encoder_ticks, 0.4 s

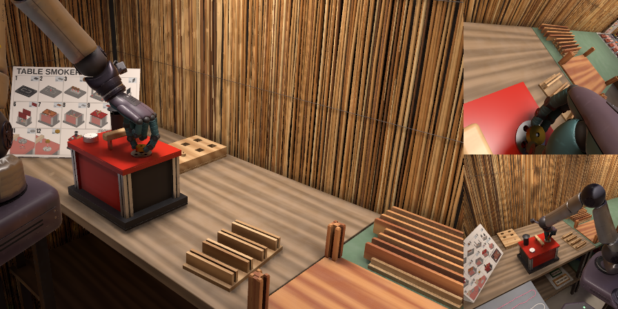R joints -30 32 -24 109 145 -47 -64, 495 -31 188, 0 0 -100, 17 -99 0, 19, tips 15 26 124, 24 60 125, 6 61 125, -10 43 56, -22 42 51. Torso joints 787. Base. Camera -473 -705 654, 84 37 -39, 41 -91 2
1707,2409,1780,3283,3698,1509,1315,19,15,26,124,24,60,125,6,61,125,-10,43,56,-22,42,51,787,0,0,2048

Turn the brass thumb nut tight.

1751,2443,1826,3210,3769,1379,1404,4,16,40,121,23,55,123,6,53,122,-10,43,56,-21,41,51,787,0,0,2048
